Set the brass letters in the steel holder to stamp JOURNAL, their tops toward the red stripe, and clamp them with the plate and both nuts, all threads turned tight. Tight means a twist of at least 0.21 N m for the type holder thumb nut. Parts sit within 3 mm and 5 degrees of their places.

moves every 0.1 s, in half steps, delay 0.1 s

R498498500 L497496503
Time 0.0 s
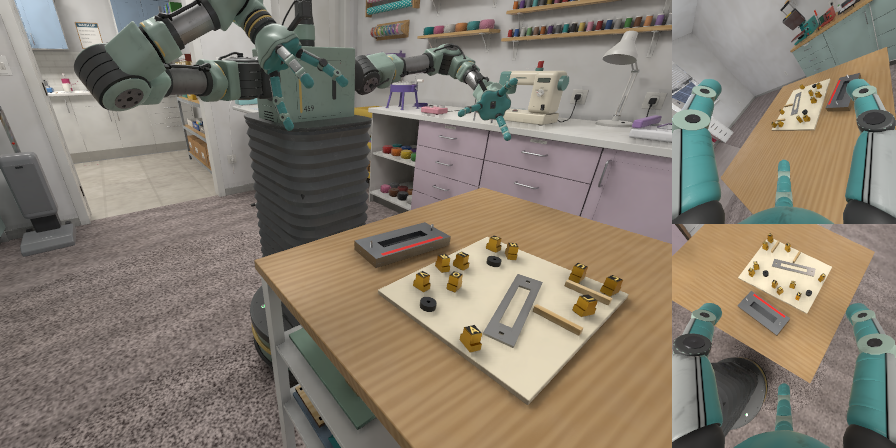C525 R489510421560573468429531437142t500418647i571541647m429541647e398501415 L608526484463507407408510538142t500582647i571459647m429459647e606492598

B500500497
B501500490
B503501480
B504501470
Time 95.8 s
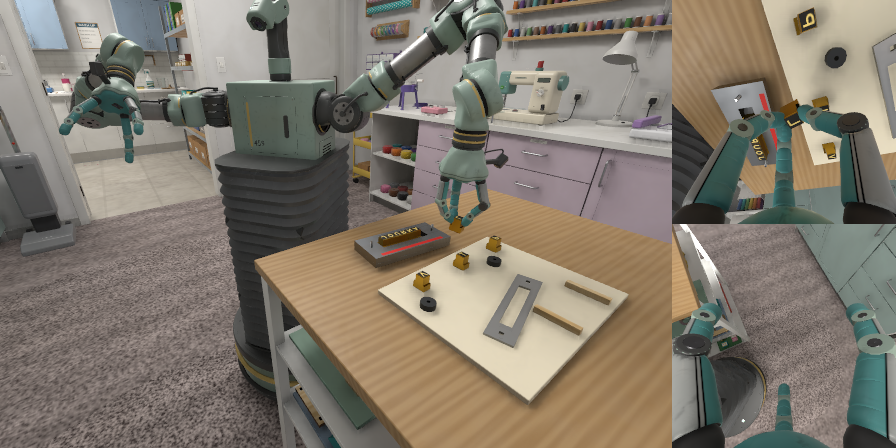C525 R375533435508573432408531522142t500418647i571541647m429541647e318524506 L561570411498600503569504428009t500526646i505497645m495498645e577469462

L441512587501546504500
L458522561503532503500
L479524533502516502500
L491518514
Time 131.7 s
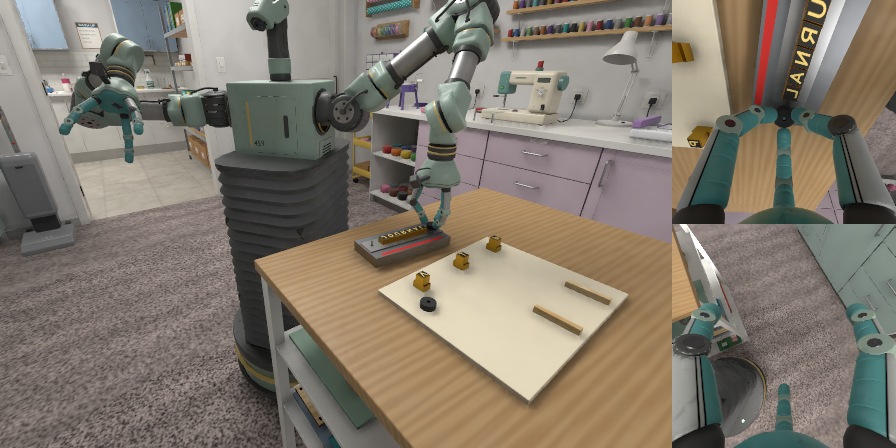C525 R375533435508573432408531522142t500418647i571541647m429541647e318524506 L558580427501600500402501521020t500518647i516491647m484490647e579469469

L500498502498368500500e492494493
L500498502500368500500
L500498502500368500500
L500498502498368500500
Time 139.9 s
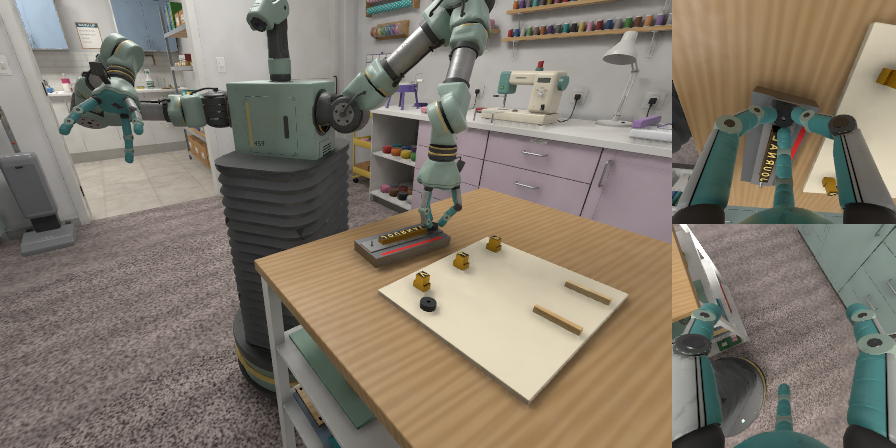C525 R375533435508573432408531522142t500418647i571541647m429541647e318524506 L558581427500600500598500480020t500518647i516491647m484491647e573464465

L500498502500372500500
L500498500500386500500
L500498502500408500500
L500498502500444500500
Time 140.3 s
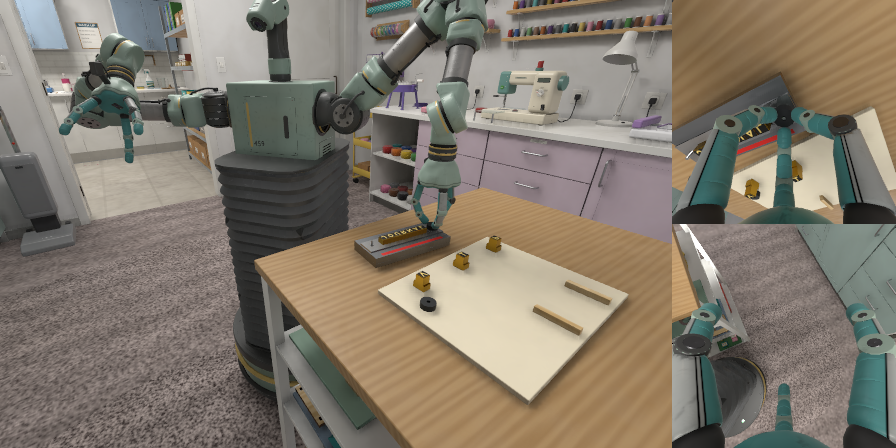C525 R375533435508573432408531522142t500418647i571541647m429541647e318524506 L558581427500600500581500558020t500518647i516491647m484491647e569461461

hold
hold
hold
L500498502500500500500
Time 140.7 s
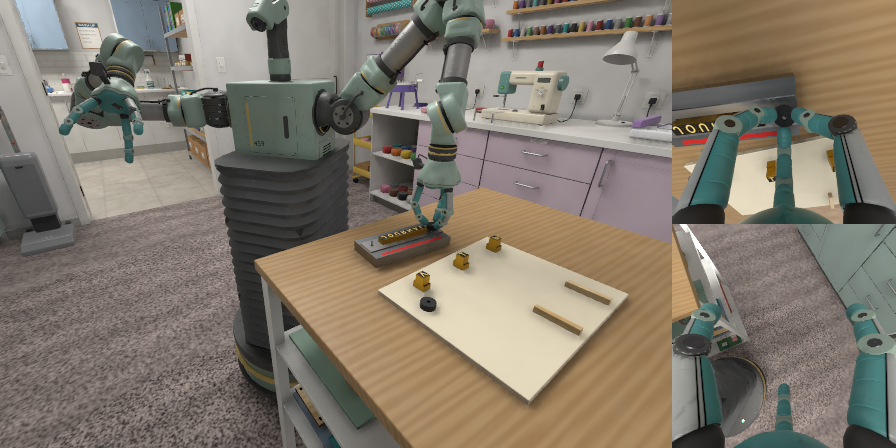C525 R375533435508573432408531522142t500418647i571541647m429541647e318524506 L558581427500600500565500576020t500518647i516491647m484491647e567460460

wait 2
L500500502t500497499i496502498m505502498
L500502502500504500500t500494498i493504497m508504497
L500502502500528500500m507504497
L501502504500560500500t500495498i493504497m507504497
L501502504500592500500t500496498i492505496m508504496
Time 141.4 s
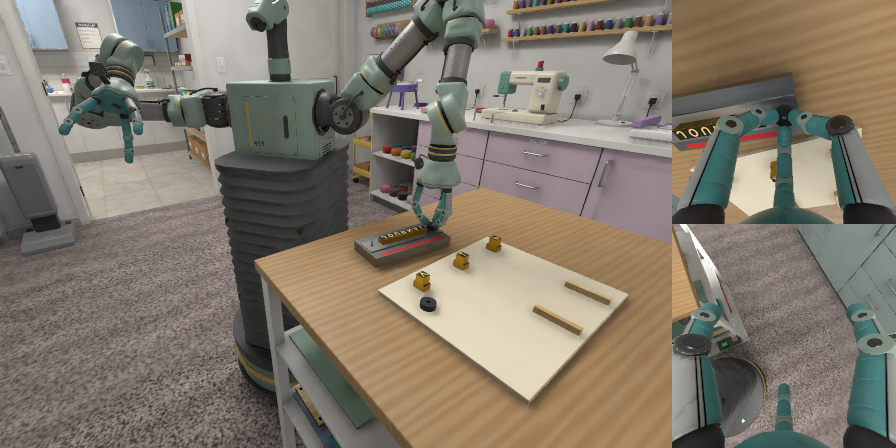C525 R375533435508573432408531522142t500418647i571541647m429541647e318524506 L558581427500600500572500569014t500514645i513492646m487493646e567460460

L501502504500614500500t500495498i492505496m509504496
L502502502500628500500t500494497i491506495m510504495
L502502502500632500500i490507494m511505494
L502502502500632500500t500493497i489508494m513505494
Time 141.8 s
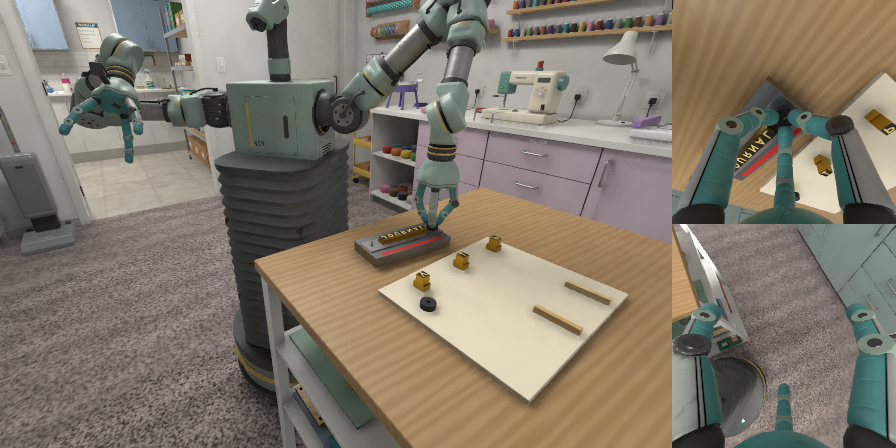C525 R375533435508573432408531522142t500418647i571541647m429541647e318524506 L558581427500600500600500504013t500514645i513491646m486494646e571463463

L502502502500632500500t500492496i488509493m514506493
L502502502500632500500t500491495i487509492m515506492
L502502500500632500500t500490495i486510491m516507491
L502502500500632500500i485511491m517507491
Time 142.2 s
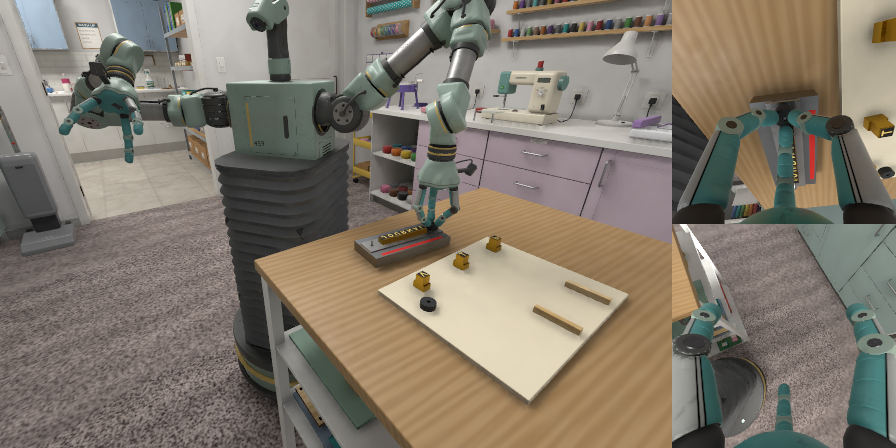C525 R375533435508573432408531522142t500418647i571541647m429541647e318524506 L558581428500600500570500428013t500514645i512491645m486495646e575465466

L502502500500632500500t500489494i484511490m518508490e508508498
L502502500500632500500t500488494i483512489m519508489
L500502500498632500500t500487493i482512488m520509488
L500502500498632500500
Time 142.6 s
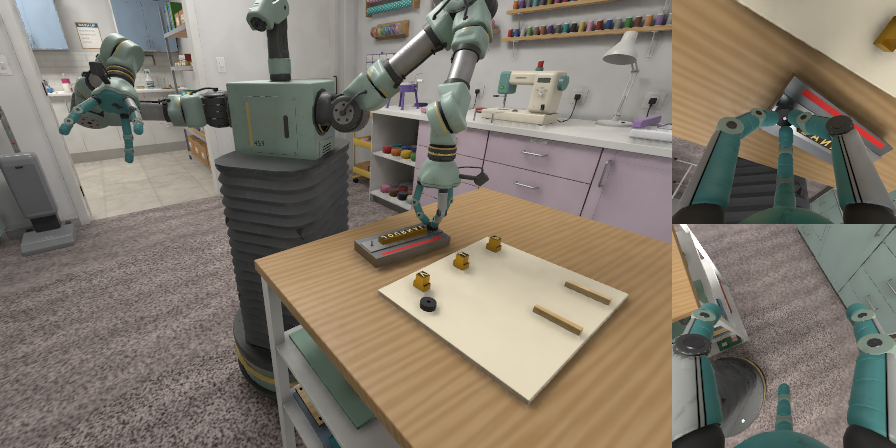C525 R375533435508573432408531522142t500418647i571541647m429541647e318524506 L558581428500600501493501400013t500514645i512491646m486495646e577467467

L500502500498632500500
L500502500500632500500
L498502500500632500500
L498502500500632502500
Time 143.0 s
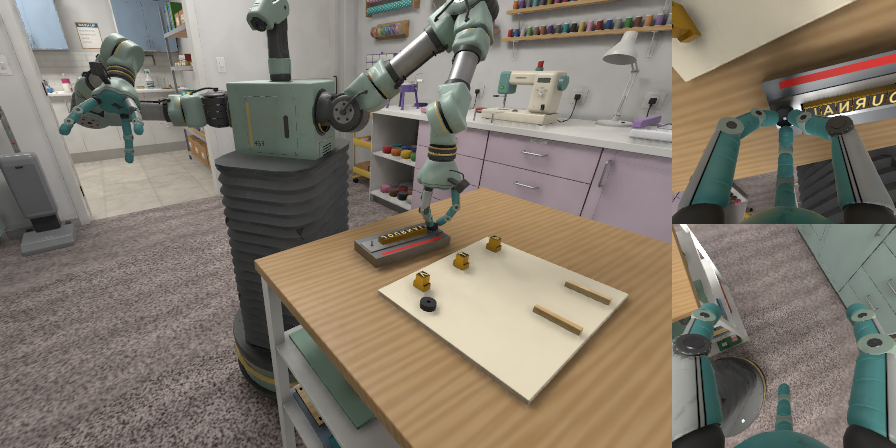C525 R375533435508573432408531522142t500418647i571541647m429541647e318524506 L559581428500600500421501439013t500514645i512491646m486495646e578468468

L498502500500632502500
L498502500500632502500
L498502500498632500500e501504496
L498502502500632502500
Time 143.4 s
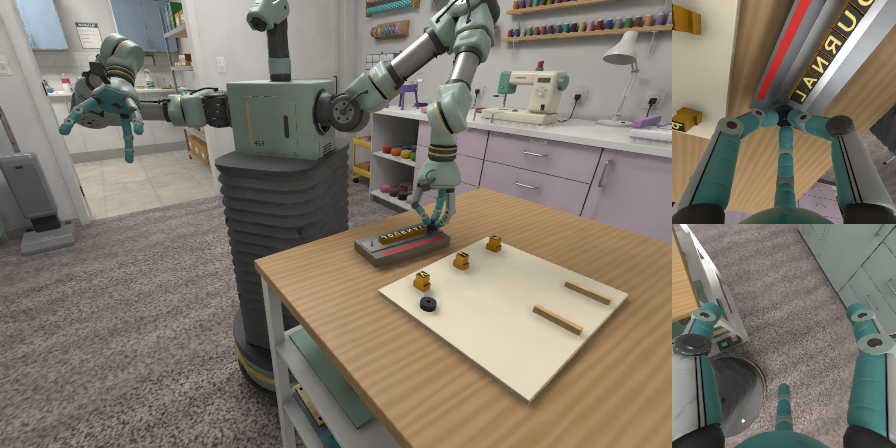C525 R375533435508573432408531522142t500418647i571541647m429541647e318524506 L559581427500600500402500518013t500514645i512491645m486495646e579469469

L498502502500632502500
L498502502500630502500
L498502502500628502500
L498502502500614500500
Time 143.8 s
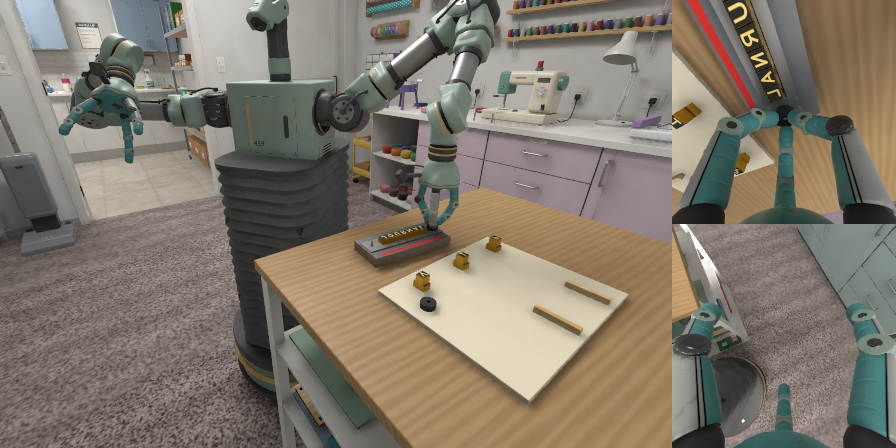C525 R375533435508573432408531522142t500418647i571541647m429541647e318524506 L559581427500600500448500585013t500514645i512491645m486495646e579469469

L498502502500592500500i483512489
L499500504500558500500t500491495i488510492m515505492
L499498504500522502500t500498499i497504498m506500498
L501498504500478502500t500504502i503501501m499496501
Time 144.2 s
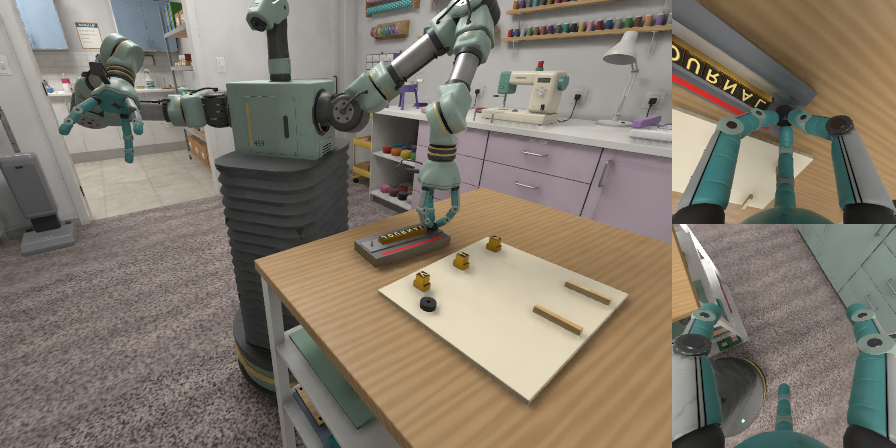C525 R375533435508573432408531522142t500418647i571541647m429541647e318524506 L558581427500600500497500600013t500514645i512491645m486495646e580470470

L499496504500442500500t500505502i504500501m498496501
L498498502500406500500t500505502i505500501m498496501e494494491
L498498502500384500500t500504501i503499501
L500498502500372500500t500501500
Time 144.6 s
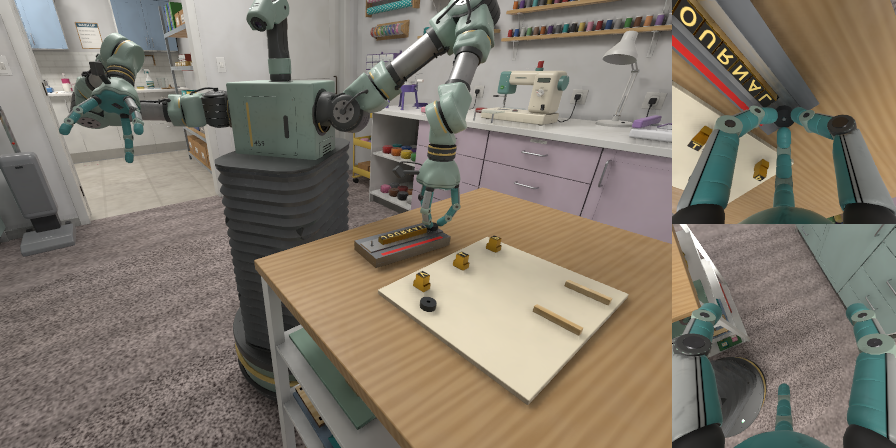C525 R375533435508573432408531522142t500418647i571541647m429541647e318524506 L558581427500600500457500590020t500518647i516491646m485491646e580470470

L500498502500370500500
L500498502500368500500t500499500i499500500
L500498502500368500500m500501500e492494493
L500496502500368500500
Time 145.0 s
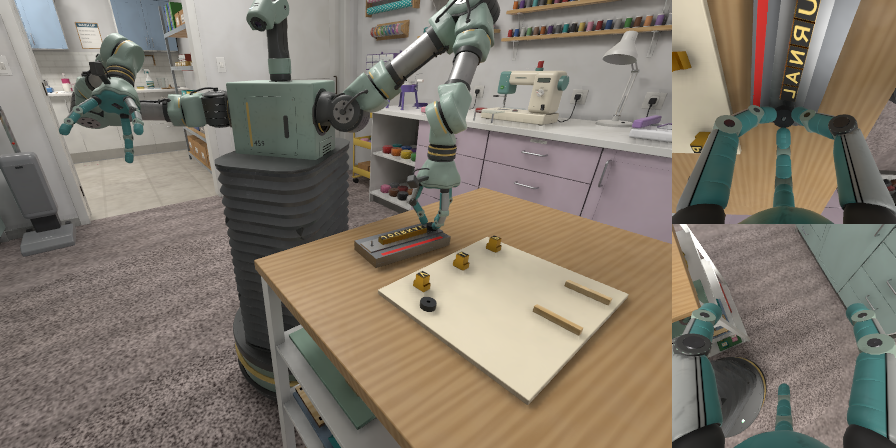C525 R375533435508573432408531522142t500418647i571541647m429541647e318524506 L558581427500600500404500528021t500519647i516491647m485490647e579469469

L500496502500368500500
L500498502500368500500
L500498502500368500500
L500498502500368500500
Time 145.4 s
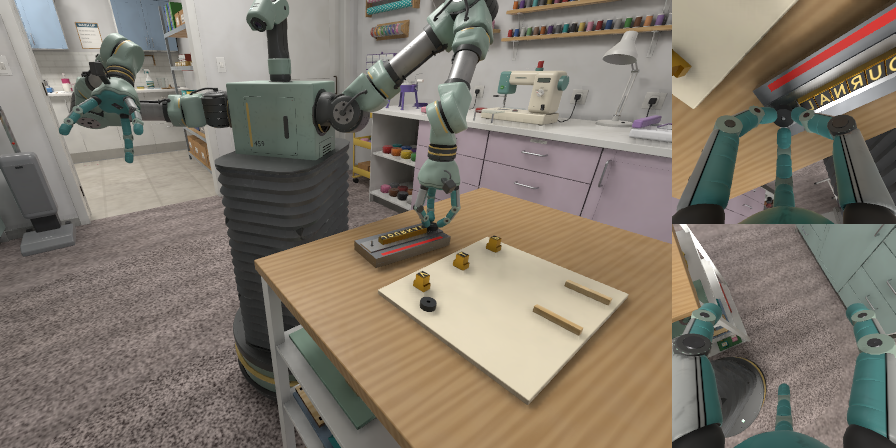C525 R375533435508573432408531522142t500418647i571541647m429541647e318524506 L558581427500600501416500446020t500518647i515491647m484491647e578468468

L500498502500368498500
L500498502500368498500e484488485
L500498502500368500500
L500498502500368500500
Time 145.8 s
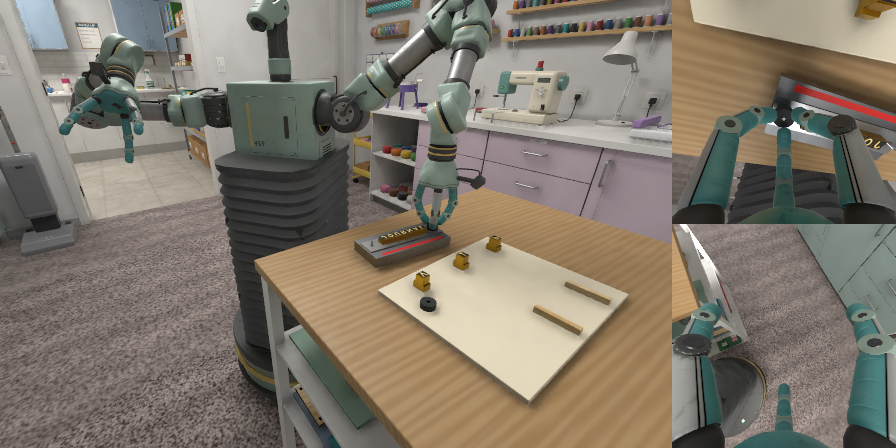C525 R375533435508573432408531522142t500418647i571541647m429541647e318524506 L558581427500600500485500401020t500518647i515491647m484491647e576466467

L500498502500370500500
L500498502500370500500
L500498502500368500500
L500498502500368498500e470480476
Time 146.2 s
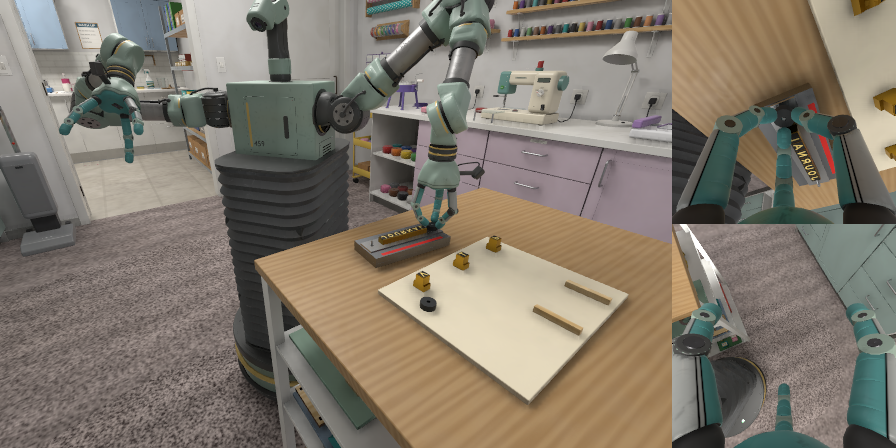C525 R375533435508573432408531522142t500418647i571541647m429541647e318524506 L558581427500600500564501423020t500518647i515491647m484491647e573464465

L498498502500368498500
L498496502500368500500
L500498500498368500500
L502498502500368500500
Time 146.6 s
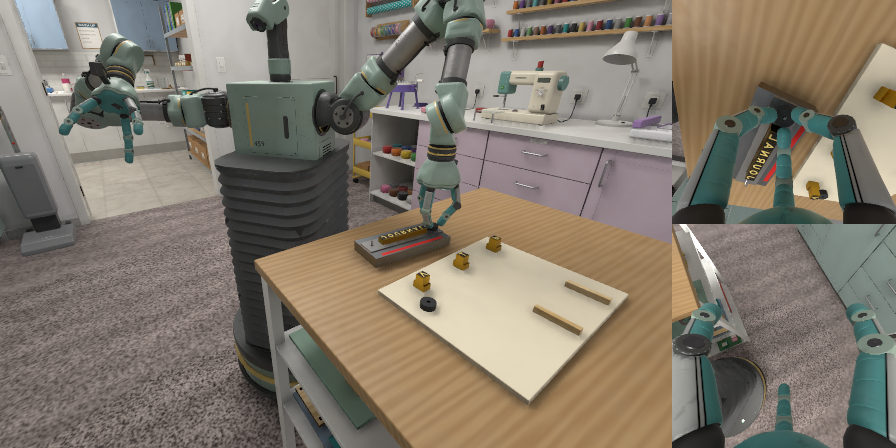C525 R375533435508573432408531522142t500418647i571541647m429541647e318524506 L558581427500600500600500498020t500518647i515491647m484491647e568460461

L500498502500372500500
L500498502500386500500
L500498502500408500500
L500498502500444500500
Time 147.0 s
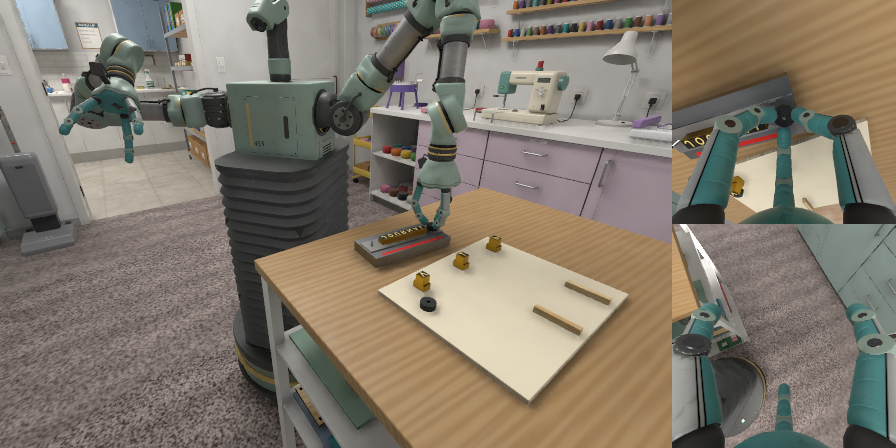C525 R375533435508573432408531522142t500418647i571541647m429541647e318524506 L558581427500600500572500570020t500518647i515491647m484491647e560457455

hold
hold
hold
hold
hold
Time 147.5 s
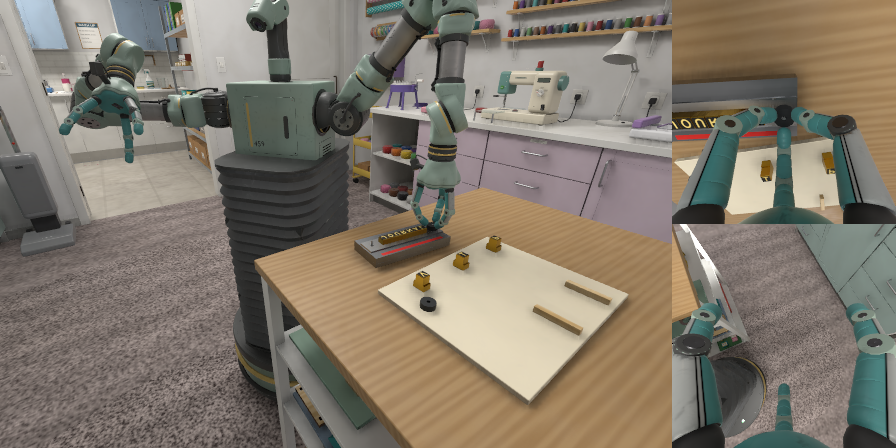C525 R375533435508573432408531522142t500418647i571541647m429541647e318524506 L558581427500600501559500581020t500518647i515491647m484491647e558456453

hold
L500500502498500500500t500497499i498502499m502501499
L500502502498504500500t500491496i490506495m510505495
L501502504500530500500t500497499i497502499m502501499
L500500502500562500500t500495498i493504497m506504497
L501500504500598500500i493504497m507504497e548520530
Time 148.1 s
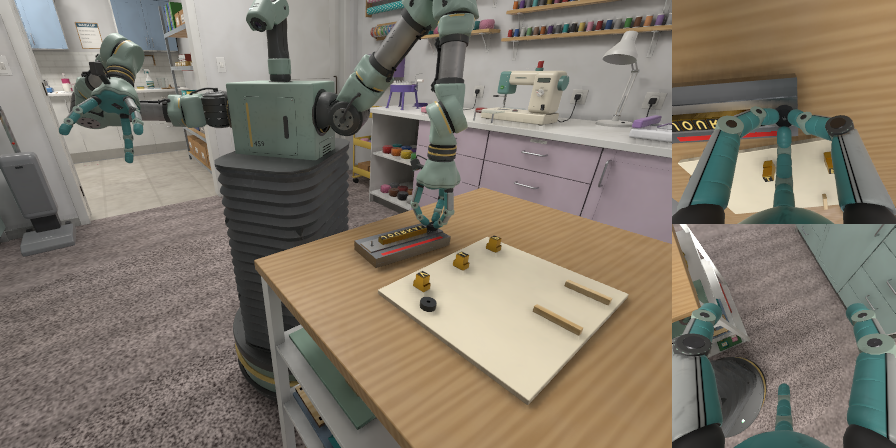C525 R375533435508573432408531522142t500418647i571541647m429541647e318524506 L558581427500600500563500577014t500514645i513492646m486493645e558457453

L501502504500622500500t500495498i492505496m509504496e584540557
L502502502500636500500t500494497i491506495m510504495e587548559
L502502502500638500500t500493497i490506495m511505495
L502502502500638500500i489507494m512506494
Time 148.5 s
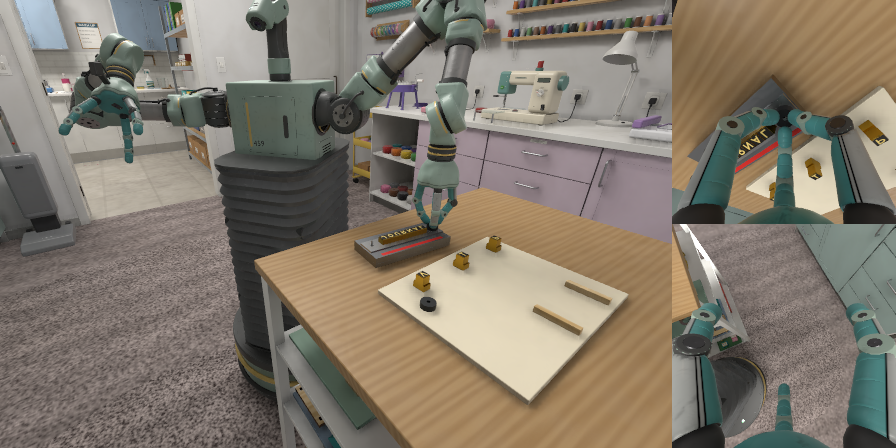C525 R375533435508573432408531522142t500418647i571541647m429541647e318524506 L558581428500600500599500517014t500514645i512492646m486493646e570462463

L502502500500638500500t500492496i488508493m513506493
L502502500500640500500t500491495i487508492m514507492
L502502500500640500500t500490495i486509491m515508492
L500502500498640500500t500489495i485509491m516508491
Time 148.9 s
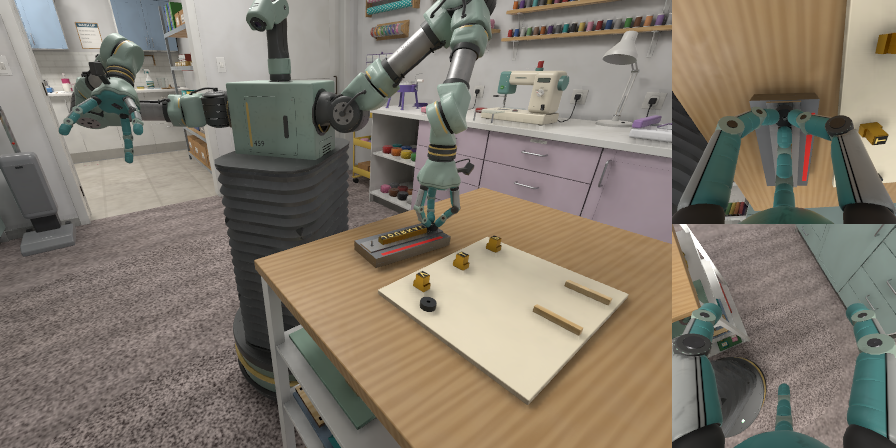C525 R375533435508573432408531522142t500418647i571541647m429541647e318524506 L558581428500600500576500435013t500514645i513492646m486493646e575466466

L500502500498640500500t500489494i484510490m517509490
L500502500498640500500t500488493i482510489m518510489
L500502500500638500500
L500502500500638500500e503504497
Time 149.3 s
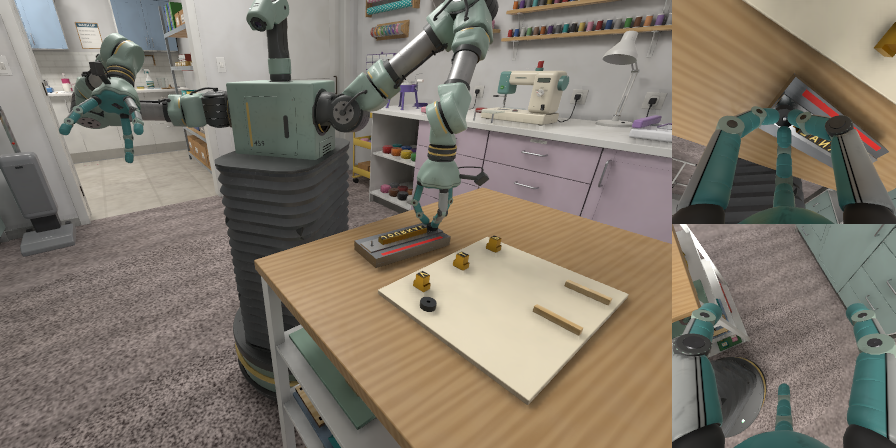C525 R375533435508573432408531522142t500418647i571541647m429541647e318524506 L558581428500600500496500400013t500514645i513493646m487493646e578468468

L500502500500640500500
L500502500498640500500
L500502500498640502500
L498502500500640502500
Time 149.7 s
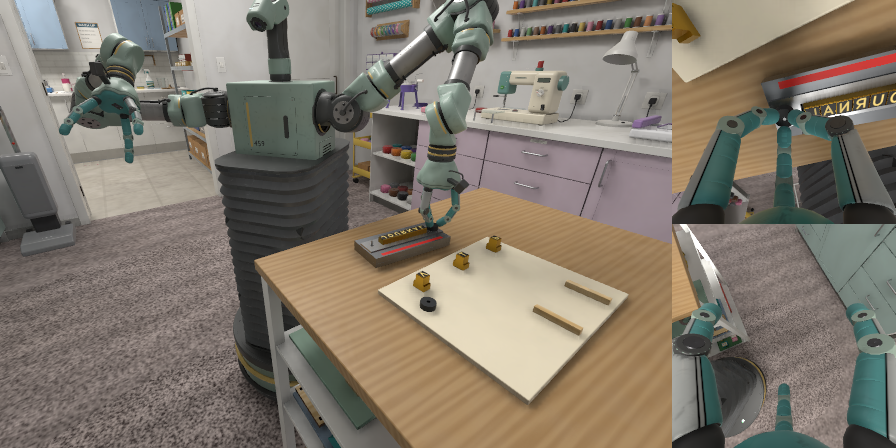C525 R375533435508573432408531522142t500418647i571541647m429541647e318524506 L558581428501600500420501440013t500514645i513493646m487493646e578468468

L498502500500640500500t500487493i481511488
L498502500500638500500
L498502502500638502500
L498502502500640502500
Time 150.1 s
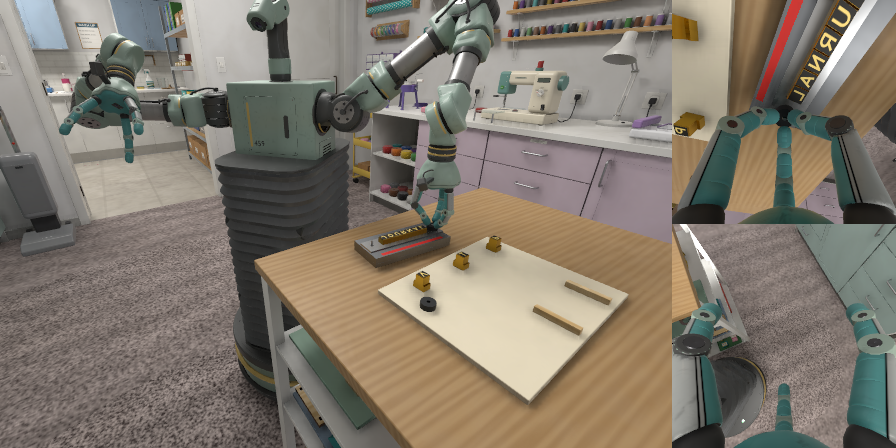C525 R375533435508573432408531522142t500418647i571541647m429541647e318524506 L559581427501600500403501524013t500514645i513492646m487493646e579469469

L498502502500636502500
L498502502500620500500
L498502502500598500500i482510489
L498500502500560500500t500491495i486508492m514507492
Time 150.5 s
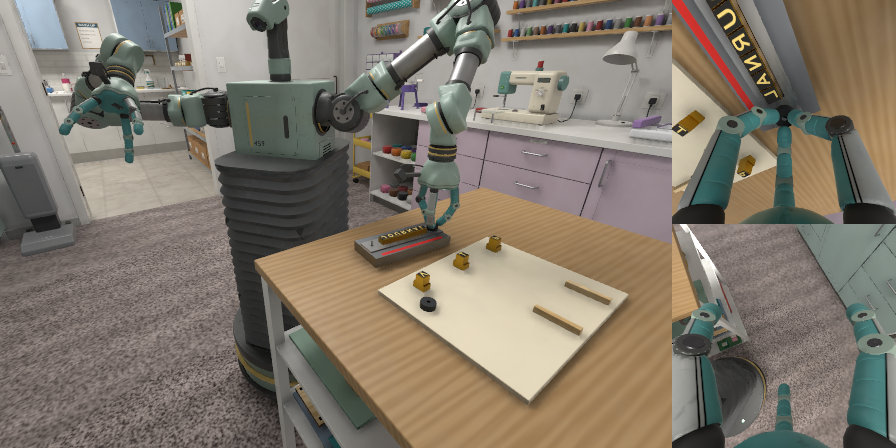C525 R375533435508573432408531522142t500418647i571541647m429541647e318524506 L558581427500600499454501589013t500514645i513493646m487493646e580470470

L498498502502524502500t500498499i495503497m505502497e497496495
L500496502502478502500t500504501i502499500m499498500
L501494504500442500500t500505502i503498501m498498501
L499494504500408500500m497498501
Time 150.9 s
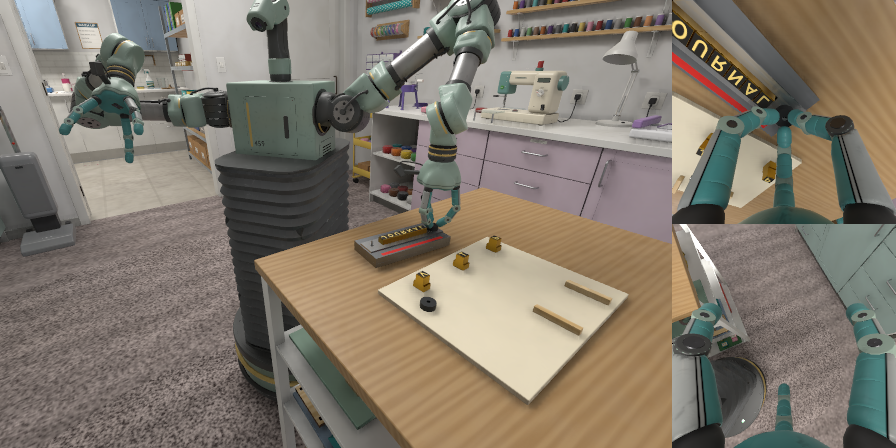C525 R375533435508573432408531522142t500418647i571541647m429541647e318524506 L558581427500600500474500597014t500514645i513493646m487492645e580470469

L499496504500388500500t500502501m498499501
L500498502500376500500
L502498500500372500500
L500498500500370500500
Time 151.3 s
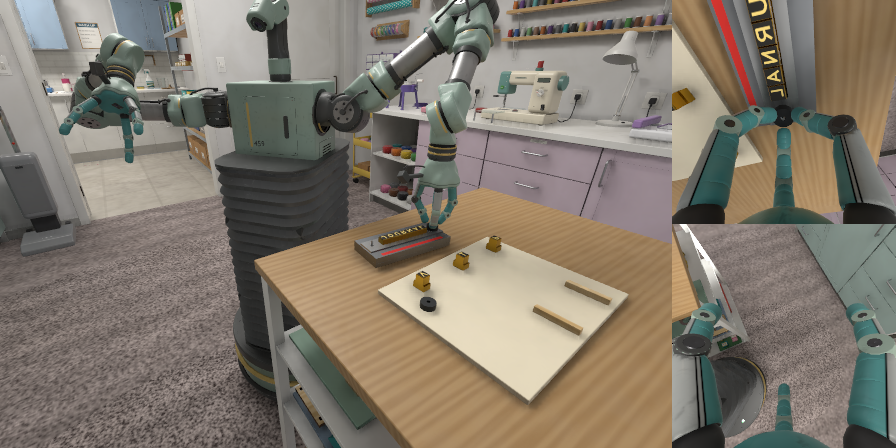C525 R375533435508573432408531522142t500418647i571541647m429541647e318524506 L558581428500600500420500560021t500518647i516491647m484491646e579469469

L500498502500370500500
L500498502500370500500
L500498502500370500500e490490490
L500498502500372500500
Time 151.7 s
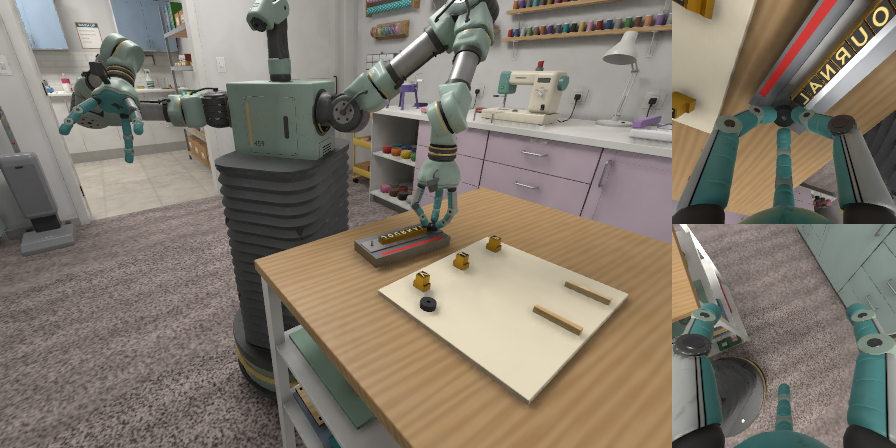C525 R375533435508573432408531522142t500418647i571541647m429541647e318524506 L558581427500600500402500480021t500518647i516491647m484491646e578468469

L498498502500372500500
L498498502500372500500
L500496502500370500500
L500496502500370498500
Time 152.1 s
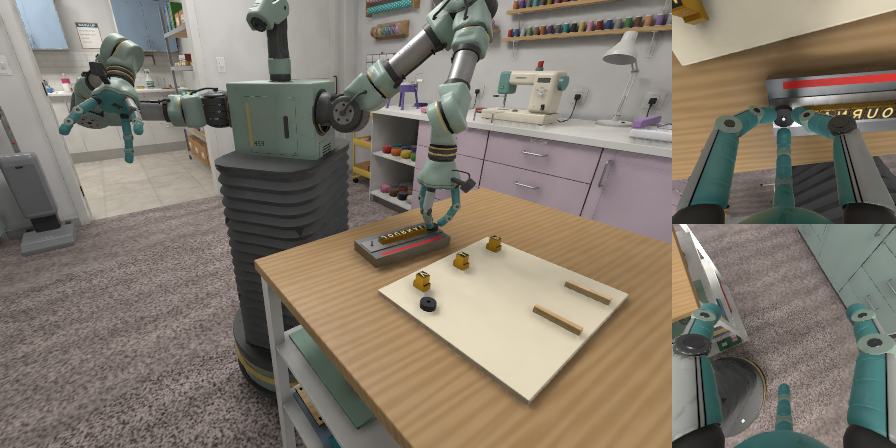C525 R375533435508573432408531522142t500418647i571541647m429541647e318524506 L558581427500600500448500414021t500518647i516491647m484491646e576467467

L500498502500370498500
L498498502500372500500
L500498502500370500500
L502498502500370500500e492494492
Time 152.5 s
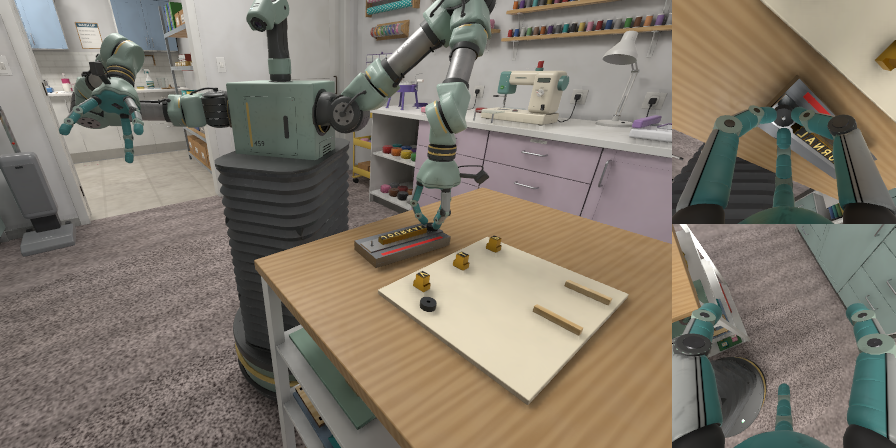C525 R375533435508573432408531522142t500418647i571541647m429541647e318524506 L558581427500600500529500404021t500518647i516491647m484491646e574465465

L500498502500370500500e499500496
L500498502498372500500
L500498502498372500500e502500500
L500498502500370500500e504502499
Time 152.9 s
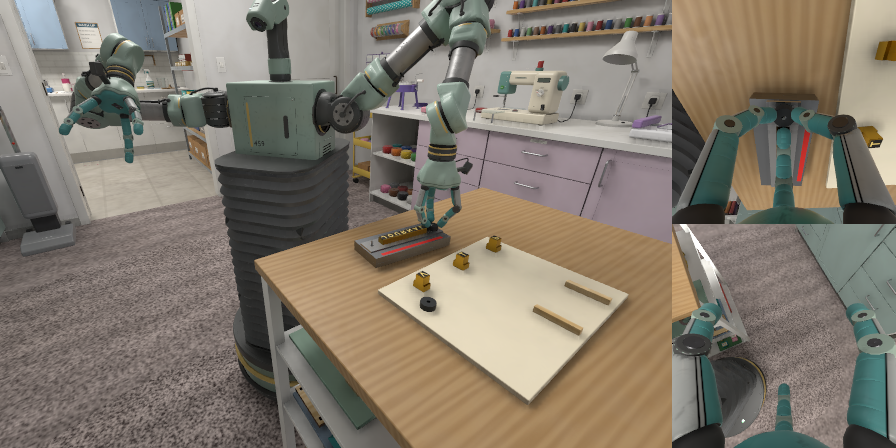C525 R375533435508573432408531522142t500418647i571541647m429541647e318524506 L558581427500600500591500458021t500518647i516491647m484491646e573464465

L498498502500374500500
L500498502500388500500
L500496502500410500500
L500498502500444500500
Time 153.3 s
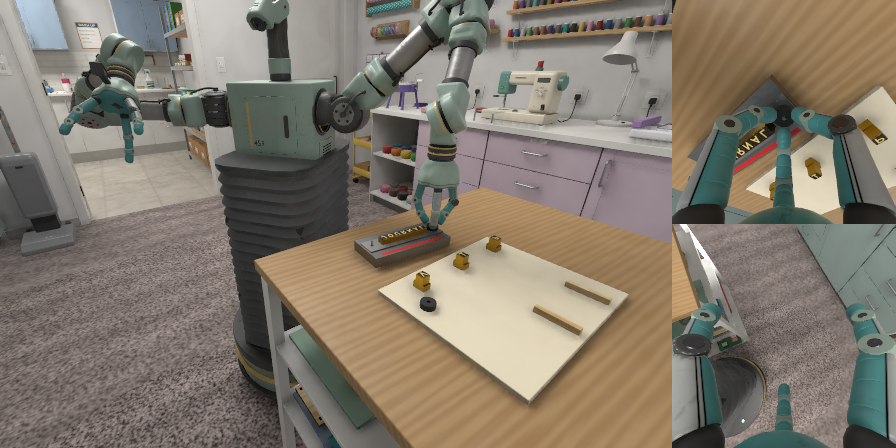C525 R375533435508573432408531522142t500418647i571541647m429541647e318524506 L558581427500600500594500535021t500518647i516491647m484491646e572463464

hold
hold
hold
hold
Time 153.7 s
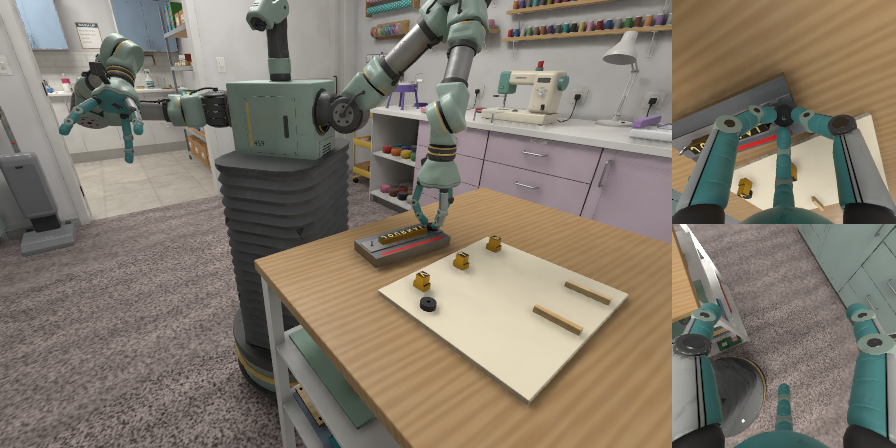C525 R375533435508573432408531522142t500418647i571541647m429541647e318524506 L558581427500600500582500557021t500518647i516491647m484491646e571462463

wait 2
L500500502
L500504502500500502500t500496500i496502500m503502500
Lt500496498i496503498m504502498
Lt500494497i493504496m507504496
hold
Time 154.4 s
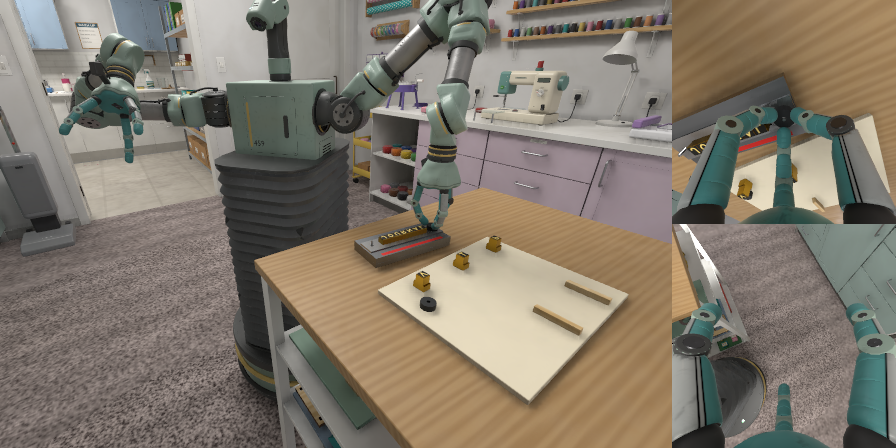C525 R375533435508573432408531522142t500418647i571541647m429541647e318524506 L558581427500600500582500557018t500517647i515491647m485491647e572463463

L500502502500504500500t500494498i493504497m507505497
L500502502500530500500i491505497m508505497
L502502502500562500500t500494498i490505496m509505496
L502502502500598500500t500493497i490506495m511506495
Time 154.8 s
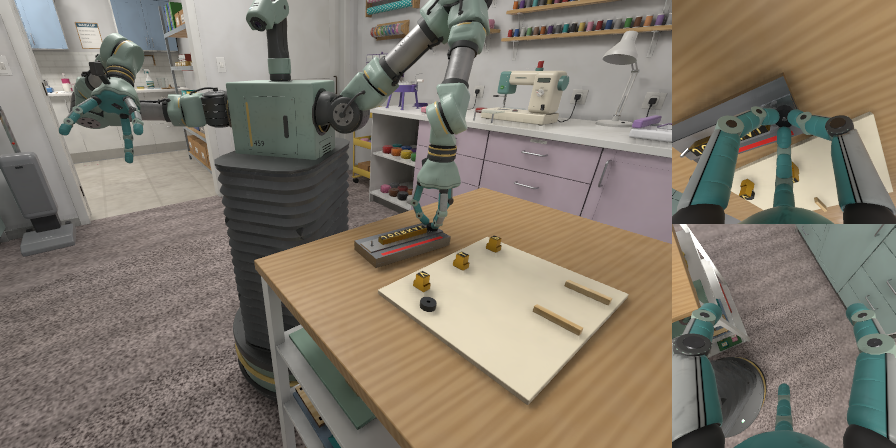C525 R375533435508573432408531522142t500418647i571541647m429541647e318524506 L558581427500600500585500552014t500514645i513492646m486492646e572463463

L502502502500620500500i489507494m512506494
L502502500500632500500t500491496i488507493m513507493
L502502500500636500500i487508492m514507492
L502502500498638500500t500490495i486508492m515508492
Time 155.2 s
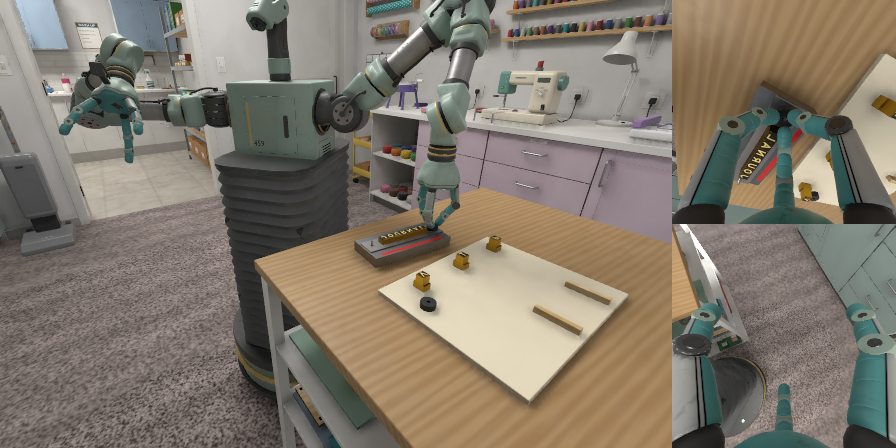C525 R375533435508573432408531522142t500418647i571541647m429541647e318524506 L558581428500600500599500486013t500514646i513492646m486493646e575465465

L500502500498638500500t500489495i485509491m516509491
L500502500500638500500t500489494i484510490m517509490
L500502500500638500500i485509491m516509491
L500502500500638500500m516508491
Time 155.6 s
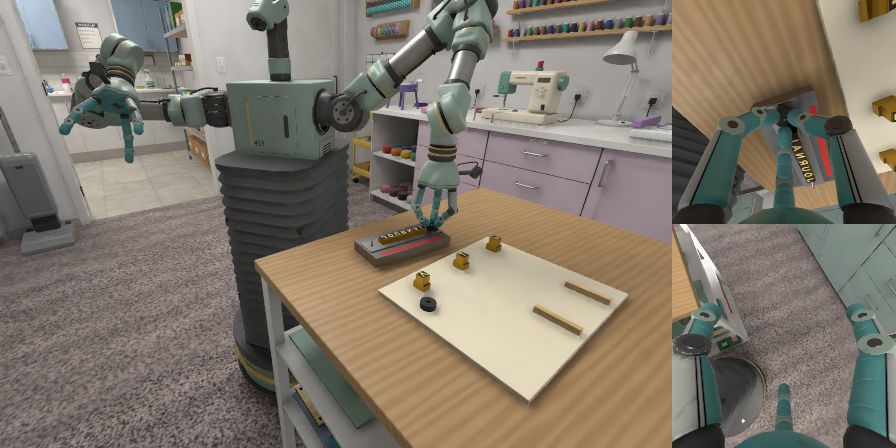C525 R375533435508573432408531522142t500418647i571541647m429541647e318524506 L558581428500600500552500415013t500514646i512492646m486493646e577467467

L500502500498638502500t500490495
L500502500500638502500
L498504500500638500500i486509491
L498504500498638500500
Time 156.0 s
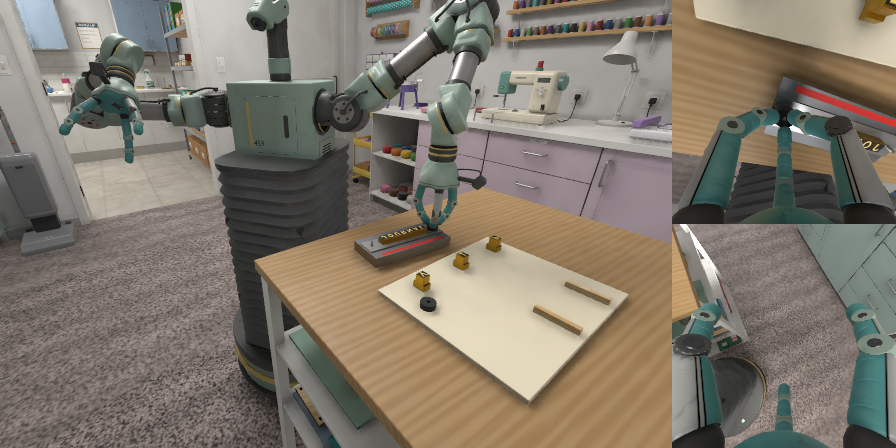C525 R375533435508573432408531522142t500418647i571541647m429541647e318524506 L559581427500600501468500405013t500513645i512492646m486493646e579469468

L498504502498638500500
L498502502500638502500m515508492
L498502502500638502500
L498502502500638502500
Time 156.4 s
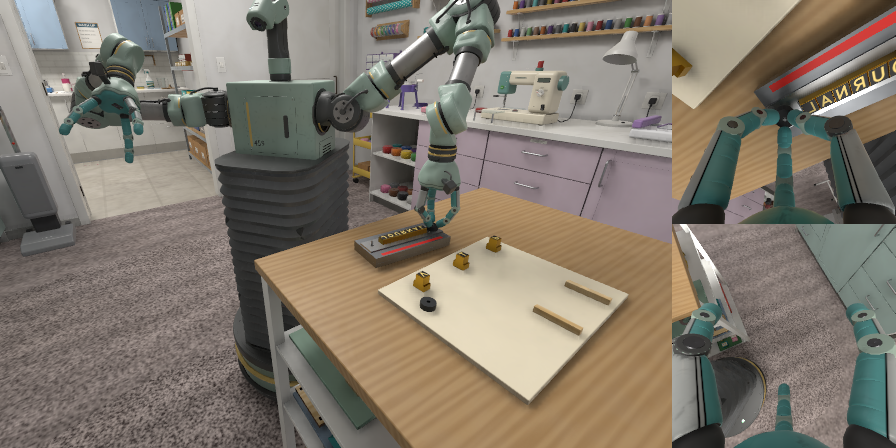C525 R375533435508573432408531522142t500418647i571541647m429541647e318524506 L559581427500600500406500465013t500513646i512492646m486493646e579469469

L498502502500638500500e501502496
L499502504500638500500
L498502502500634500500
L501502504500620502500
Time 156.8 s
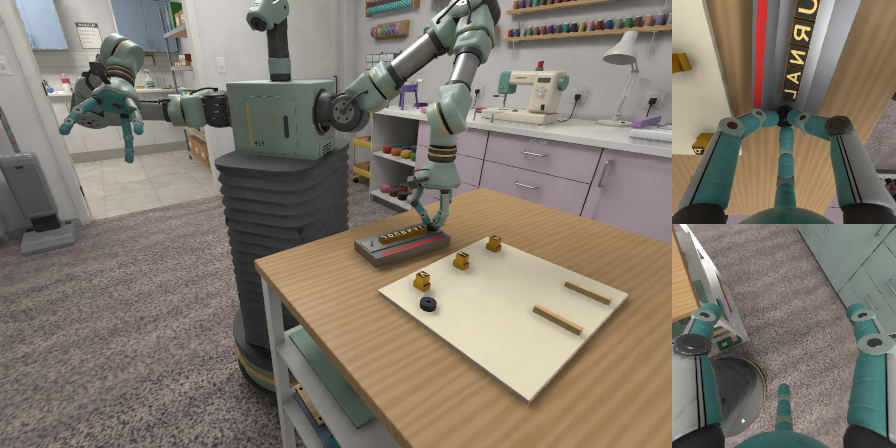C525 R375533435508573432408531522142t500418647i571541647m429541647e318524506 L558581427500600500413500549013t500513645i511490646m485495646e580470469

L501502504500598502500i488510492
L501500504500560502500t500494497i492508495m512503495
L500496502500524500500t500501500i500504499m504498499
L500490502500482500500t500510501i509499501m496491501
